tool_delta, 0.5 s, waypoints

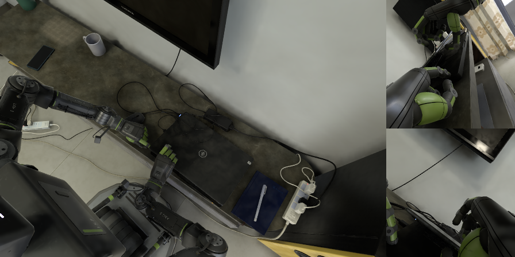R -99 960 282, 30 67 68, 27 -74 61, 25, tips 17 20 106, 17 74 108, 6 44 74, -10 40 66, -21 39 59. L -216 1039 349, 41 90 -18, -83 44 34, 0, tips 33 -78 95, 29 -115 119, 5 -40 64, -10 -38 58, -22 -37 55. Camera 1029, 0 93 38, 100 0 0

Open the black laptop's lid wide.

R499505497500501499501t501500500i500500500m500500500r500500500l500500500 L501506507497499500500t500500500i499512505m500500500r500500500l500500501
